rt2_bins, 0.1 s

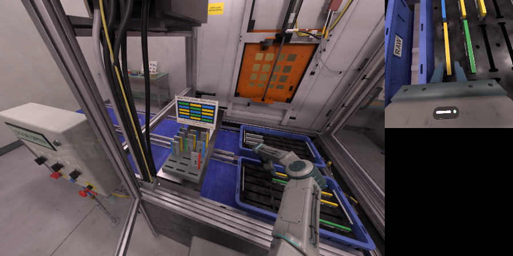R 698 -224 842, -4 -64 -77, -100 7 0, 27. Base. Head 16 35. Camera 9 174 1615, 78 23 -58, 28 -96 0

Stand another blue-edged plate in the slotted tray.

0 121 141 144 134 118 108 192 128 128 128 128 128
